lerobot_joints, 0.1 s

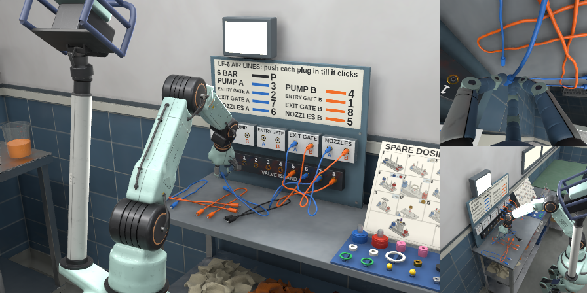R joints -22 27 91 22 32 -139, 546 295 953, 27 38 -88, -80 60 1, 5, tips 0 -21 145, 3 2 146, -6 2 148. Torso joints 230. Base. Camera -728 -995 1677, 67 67 -32, 70 -71 -3
{"j1.pos": -22.1, "j2.pos": 27.1, "j3.pos": 90.8, "j4.pos": 22.4, "j5.pos": 31.6, "j6.pos": -139.1, "grip.pos": 3, "thumb_x.pos": 0.0, "thumb_y.pos": -20.8, "thumb_z.pos": 144.8, "index_x.pos": 3.2, "index_y.pos": 2.3, "index_z.pos": 146.2, "middle_x.pos": -6.2, "middle_y.pos": 2.2, "middle_z.pos": 147.7, "t1.pos": 229.6, "forward.pos": 0.0, "left.pos": 0.0, "turn_left.pos": 0.0}

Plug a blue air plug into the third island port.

{"j1.pos": -21.5, "j2.pos": 22.5, "j3.pos": 94.5, "j4.pos": 11.9, "j5.pos": 29.6, "j6.pos": -119.8, "grip.pos": 29, "thumb_x.pos": 0.0, "thumb_y.pos": 8.7, "thumb_z.pos": 126.8, "index_x.pos": -33.4, "index_y.pos": -19.2, "index_z.pos": 104.7, "middle_x.pos": 34.2, "middle_y.pos": -19.9, "middle_z.pos": 103.2, "t1.pos": 229.6, "forward.pos": 0.2, "left.pos": 0.0, "turn_left.pos": 0.0}
